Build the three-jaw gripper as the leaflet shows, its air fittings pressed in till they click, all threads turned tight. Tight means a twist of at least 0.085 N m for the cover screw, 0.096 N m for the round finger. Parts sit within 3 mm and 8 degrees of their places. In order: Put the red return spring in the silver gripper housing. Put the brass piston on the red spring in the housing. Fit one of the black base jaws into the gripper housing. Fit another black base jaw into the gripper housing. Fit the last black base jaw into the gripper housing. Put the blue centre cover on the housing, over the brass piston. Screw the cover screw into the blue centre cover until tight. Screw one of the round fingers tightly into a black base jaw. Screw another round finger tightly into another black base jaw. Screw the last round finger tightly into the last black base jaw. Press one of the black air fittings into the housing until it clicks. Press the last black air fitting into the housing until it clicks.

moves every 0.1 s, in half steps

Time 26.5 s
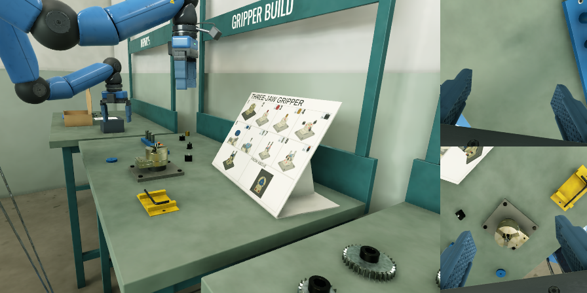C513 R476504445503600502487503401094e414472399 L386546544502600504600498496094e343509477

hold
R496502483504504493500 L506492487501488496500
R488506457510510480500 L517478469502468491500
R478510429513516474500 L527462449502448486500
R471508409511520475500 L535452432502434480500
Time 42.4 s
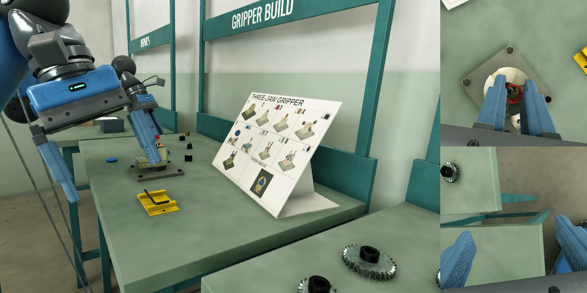C513 R470529330541591491423529444094e384525349 L451541460547587487472500404021e352522451

hold
L500502500
L501506501
L503510503
L502510504
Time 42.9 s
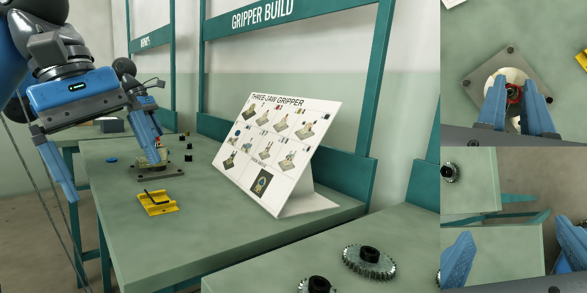C513 R469529330541591491423529444094e383525349 L451543460547587487472500404021e351521451

L500510503
L500510500
L500508500
L499508501
L499510501499500501500
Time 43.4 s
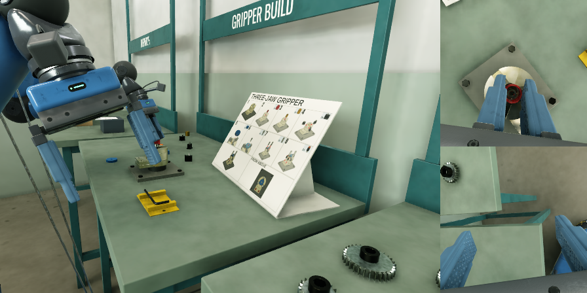C513 R469529330541591491423529444094e384525349 L451546460547587487472500404021e350521451

L500510500
L500510500
L500510500
L500510500
L499508499
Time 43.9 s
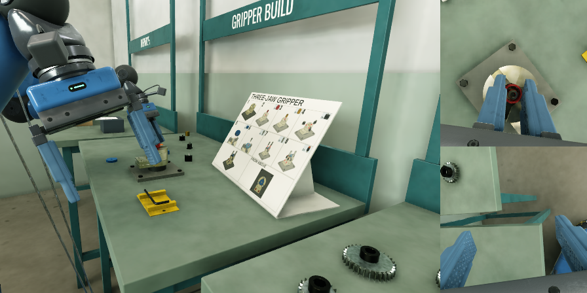C513 R469529330541591491423529444094e384525349 L451549460546588486472500404021e350521450

L500508500
L500508500
L500506500
L500502500500500500514
hold
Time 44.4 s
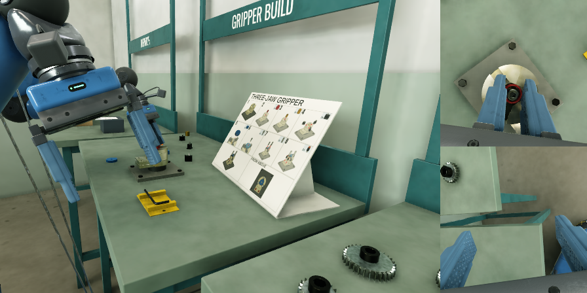C513 R469529330541591491423529444094e384525349 L451550460546588486472500404021e349521450

hold
hold
hold
hold
hold
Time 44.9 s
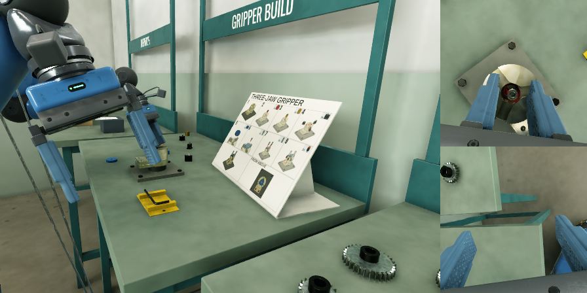C513 R469529330541591491423529444094e383525349 L451550460546588486472500404035e349521450

hold
R491498472500510500500 L502472504504504498500
R483498445500518500500 L502446510510514498500
R480498440500520500500 L505446524527536498500
R483498448500518500500 L508462538542558496500
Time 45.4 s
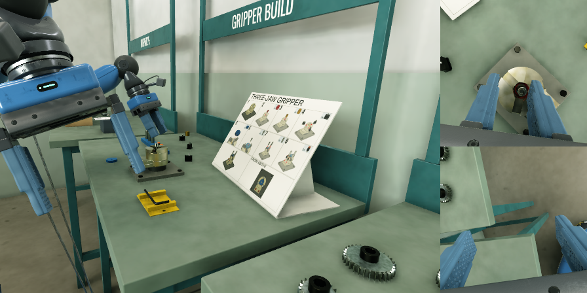C513 R466529320540591487417530454094e383525349 L452541464546588490454514412035e354522451

R489500471 L508472544549570497500
R497500492 L507478548552574500500
L508478549552576500500
L508478549551574502500
L508478546551574507500
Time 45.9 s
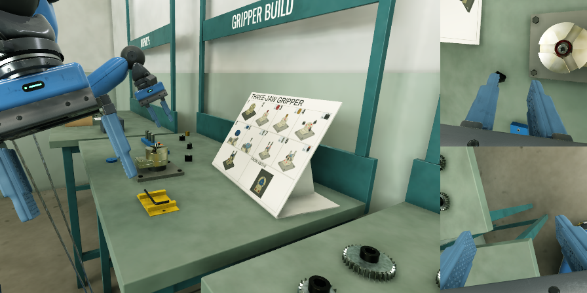C513 R465529317539591485415530456094e383525349 L454534477543590503412542477035e364524453

R500500500500502500500 L508478546550574509500
L508478546548574510500
L505480544546570510500
L505484535537554510500
L505488524526538508500
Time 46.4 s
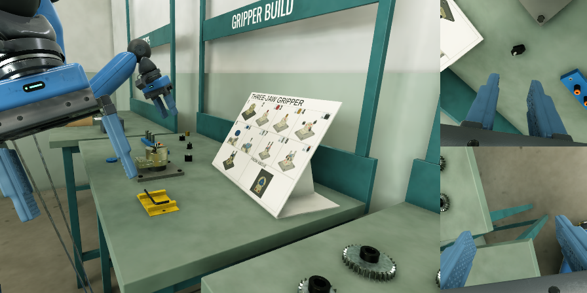C513 R465529317539591485415530456094e383525349 L456529488539591515416529546035e373525456

L502494510513520504500
L500498503504506501500
hold
hold
B498502500
B496506500
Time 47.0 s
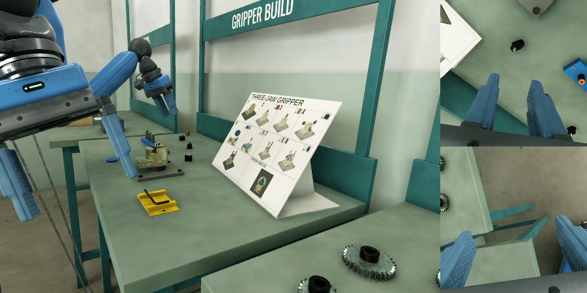C513 R465529317539591485415530456094e383525349 L456529489539591516419526552035e374525457

B494513500
R497496503 B491520500
B487527500
B484532500
B483536500
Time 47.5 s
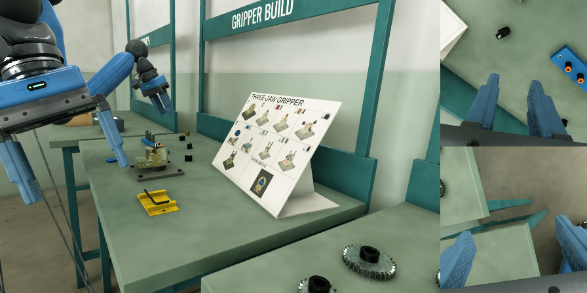C513 R459529329539591485415530456094e377525360 L449529501539591516419526552035e367525468

B482539500
B480542500
B479544499
B479544499
B479543500
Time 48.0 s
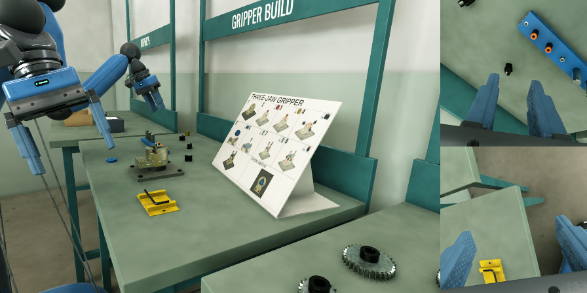C513 R445529351539591485415530457094e363525383 L436529523539591516419526552035e354525490

B480542500
B481539500
B483535500
B485530500
B488525500
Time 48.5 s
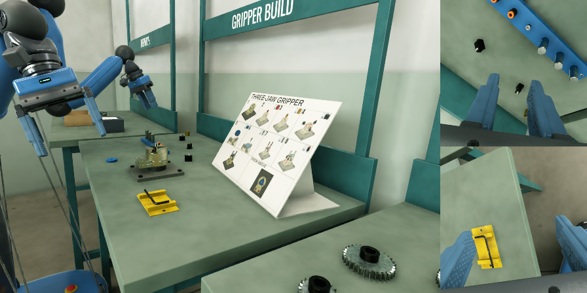C513 R433528371539591485415530456094e352525402 L424529543539591516419526552035e343525510

B491519500
B494513500
B497506500
hold
hold
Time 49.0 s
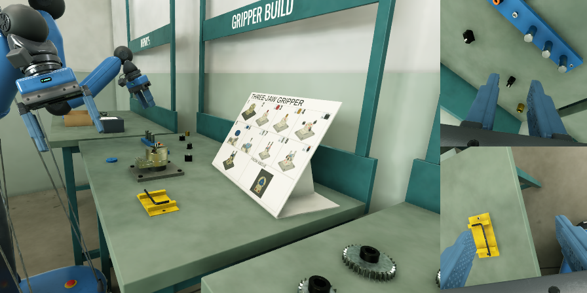C513 R430528377539591485415530456094e348525408 L421529549539591516419526552035e339525516

R501500496 L501496496
R500486500e500486500 L500486500e500486500
R499468504e499470501 L499470504e499470499
R497456503e500460500 L499458504e500460500
R497454500e503460500 L499454501e501460501
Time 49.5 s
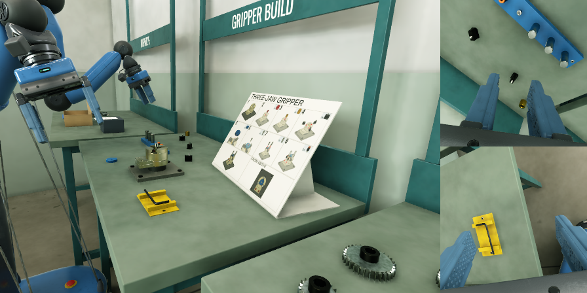C513 R430523377539591485415530456094e349519408 L421523549539591516419526552035e340519516

R501458499e501460499 L500458497e500460500
R501470499e496462502 L500468497e494462497
R501486499e494478503 Le494478497
hold
R499498501
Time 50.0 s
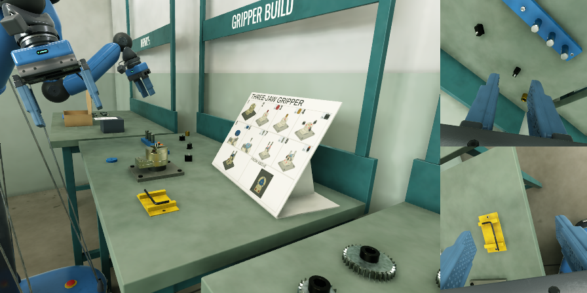C513 R430516376539591485415530457094e348512408 L421516548539591516419526552035e339512516

hold
hold
E499500
E483500
L500498500 E455500
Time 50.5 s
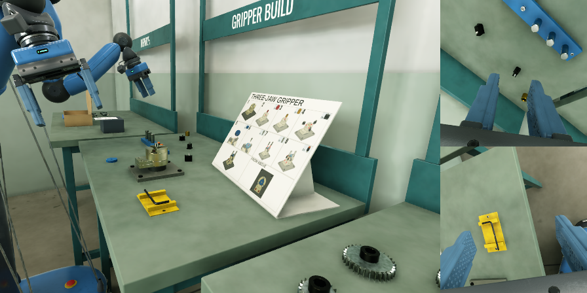C513 R430516376539591485415530457094e348512408 L421516548539591516419526552035e339512516

E423501
E401501
E399502
E418501
E450501
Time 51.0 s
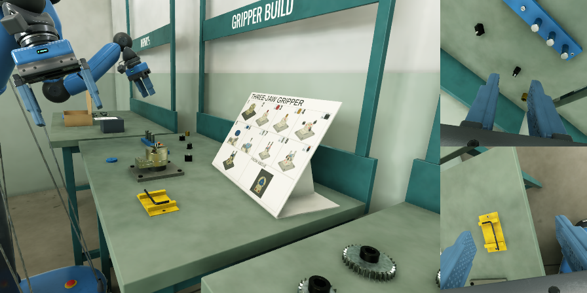C513 R430516377539591485415530457094e348512408 L421516549539591516419526552035e339512516

hold
hold
hold
hold
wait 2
L509510516511520504508
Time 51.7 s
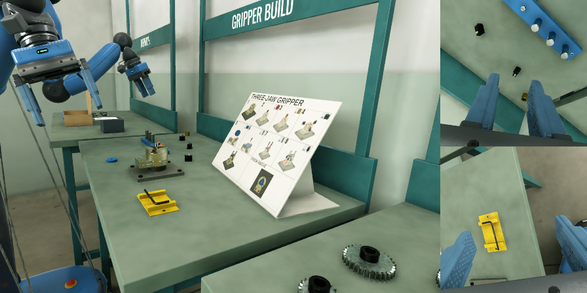C513 R430516377539591485415530457094e348512408 L421516549539591516419526552035e339512516

L520522535522544511500
L527534550531564517500
L532540562539576520500
L534542566540580522500
L534542566540582522500
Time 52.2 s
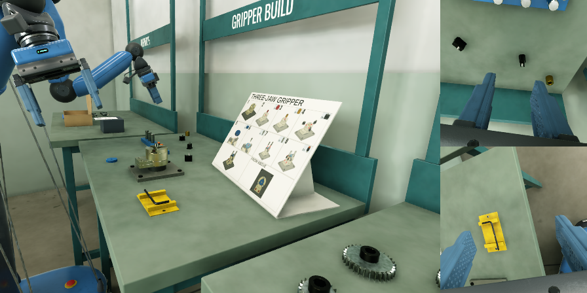C513 R430516377539591485415530456094e348512408 L428525563536591520463494593043e346512519

L534542566540584524500
L534542566540584526500
L536542566540584526500
L536542566539582528500
L536542566537582530500
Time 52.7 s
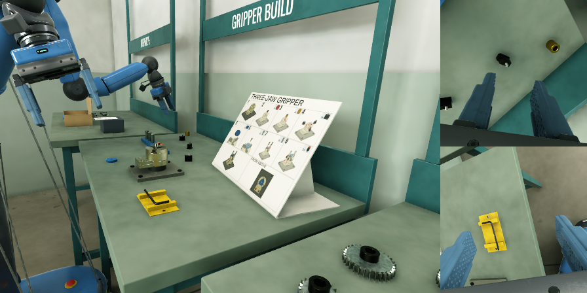C513 R430516377539591485415530457094e348512408 L438538581531591527543461581043e355510525

L534542566537582530500
L534542566534582531500
L536542564534584533500
L536540566534584533500
L534542566534582535500
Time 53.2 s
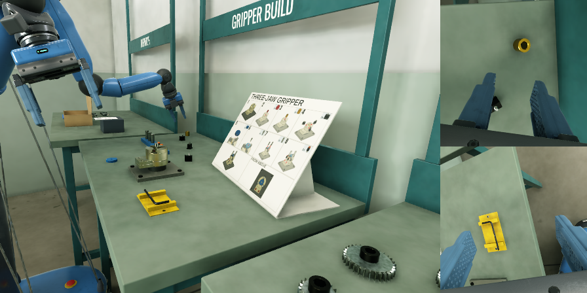C513 R430516377539591485415530457094e348512408 L448550599527590533594468510043e366506534

L534542564531580537500
L533540560530576535500
L525538546523558527500
L515536527515536517500
L506522511507518507500
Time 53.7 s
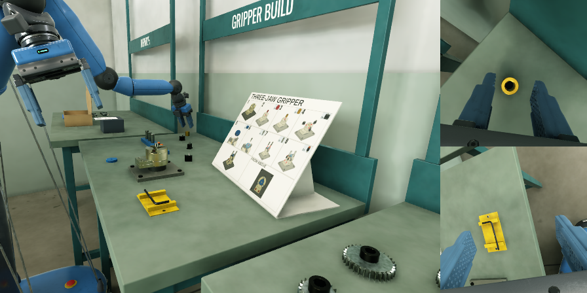C513 R430516377539591485415530456094e348512408 L455561613523589539587499450043e377499543

hold
L500498500
hold
L500502500
L500510502
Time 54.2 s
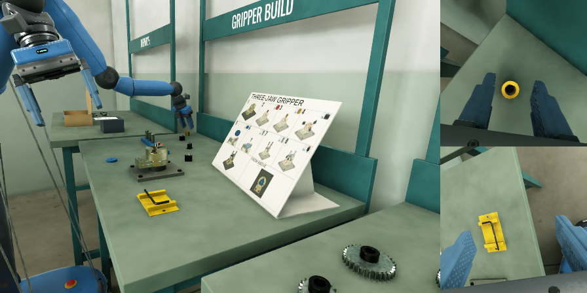C513 R430516376539591485415530457094e348512408 L455562613524589539585500448043e377498544

L500520502
L500522502
L500520502
L500512502
hold
